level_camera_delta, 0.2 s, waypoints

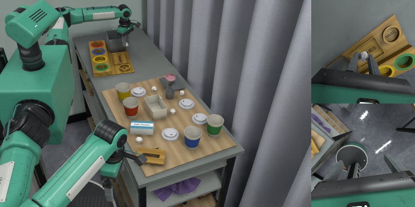R -121 820 621, -1 100 0, -19 0 -98, 110. L -180 954 1793, 0 100 0, -56 0 -83, 26. Base. Camera 1080, 0 63 78, 100 -1 0

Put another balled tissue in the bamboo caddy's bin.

R500500500 L474488547501500500494 B500500500
